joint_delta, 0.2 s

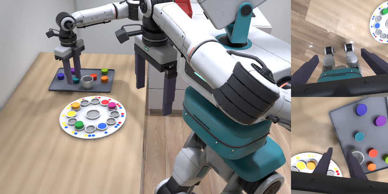R joints 41 90 -43 91 -90 89 -119, 370 -566 75, 0 0 -100, -87 -50 0, 42. L joints 121 8 -80 98 -57 99 -85, 304 -30 302, 0 0 -100, 0 -100 0, 128. Torso joints 315. Base. Camera 660 530 790, -41 -69 -59, -87 50 2

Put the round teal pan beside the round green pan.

R483525489434520476416500 B500500500
